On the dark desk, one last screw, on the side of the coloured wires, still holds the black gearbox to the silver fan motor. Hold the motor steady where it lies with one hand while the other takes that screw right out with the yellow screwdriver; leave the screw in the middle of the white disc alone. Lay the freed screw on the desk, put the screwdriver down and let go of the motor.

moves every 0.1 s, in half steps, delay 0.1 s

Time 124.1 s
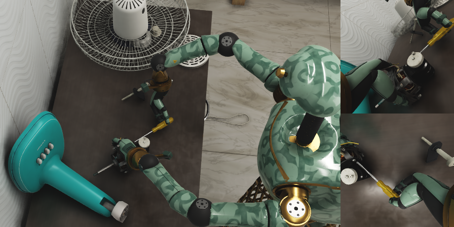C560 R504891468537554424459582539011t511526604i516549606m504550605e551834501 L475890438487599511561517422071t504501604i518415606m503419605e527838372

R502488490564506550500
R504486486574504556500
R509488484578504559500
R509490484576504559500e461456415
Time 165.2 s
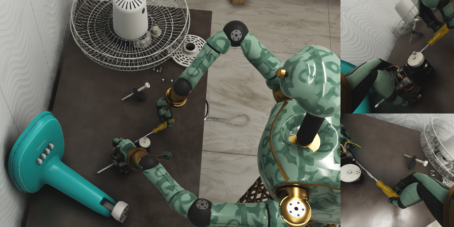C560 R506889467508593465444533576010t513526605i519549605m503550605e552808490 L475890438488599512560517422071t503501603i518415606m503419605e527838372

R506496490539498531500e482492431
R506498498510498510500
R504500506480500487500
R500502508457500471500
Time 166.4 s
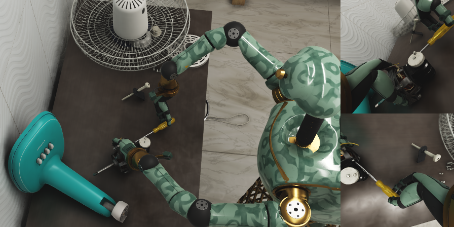C560 R506889467529567431458573554010t514526605i519549605m504549605e553822501 L475890438488599512560517422071t503501603i519416606m504419605e527838372

R500506500467500479500
R500504500471500481500
R498502496482500487500
R496502494498500498500
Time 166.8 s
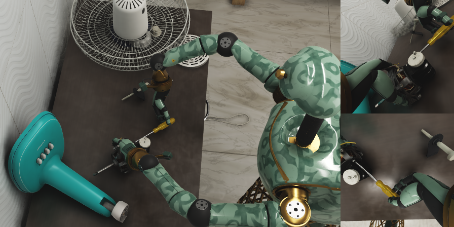C560 R506890467539540417472591531010t514526605i519549605m504549605e549833500 L475890438488599512560517422071t503501603i519416606m504419605e527838372

R498496494524500515500e508480508
R500492494547500530500
R500488490561502540500
R502488488567502546500
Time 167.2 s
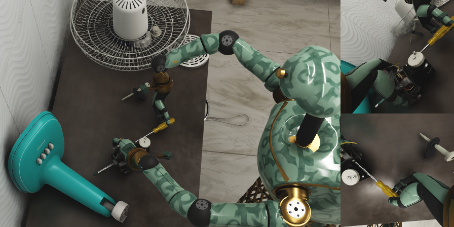C560 R506890467535555424465583544010t513526605i519549605m503549605e551828501 L475890438488599512560517422071t503501603i518416606m503419605e527838372

R504488486570500550500
R504490486574500552500
R506490486572500550500e477436399
R506492486565500546500
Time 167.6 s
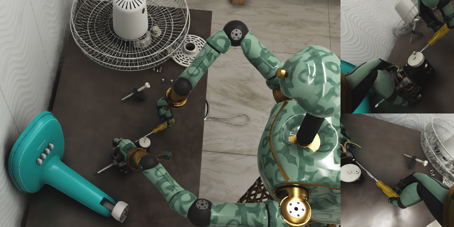C560 R506889467508594465444533576010t513526605i519549605m503550605e552809491 L475890438488599512560517422071t503501603i518415606m503419605e527838372

R506496492539498531500
R506498498508498510500
R504500504478500487500
R500502508459500471500
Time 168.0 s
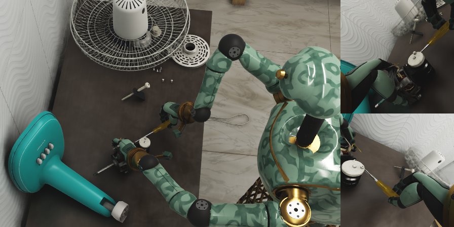C560 R506889466486599494441497581010t514526605i519549605m503549605e549805478 L475890438488599512560517422071t503501603i519415606m503419605e527838372

R496502508449498466500
R496502506447498466500
R498504504449498466500
R498506504451498468500
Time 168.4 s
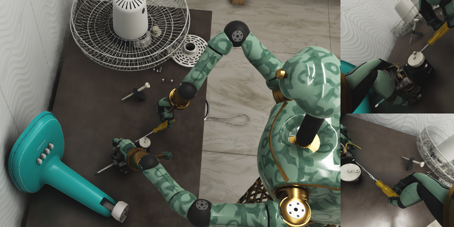C560 R506889467510591460445539574010t514526605i519549605m504549605e554809493 L475890438488599512560517422071t503501603i519416606m504419605e527838372

R498506504455498471500
R500506502457498473500
R500506500459498475500
R500506500463498475500
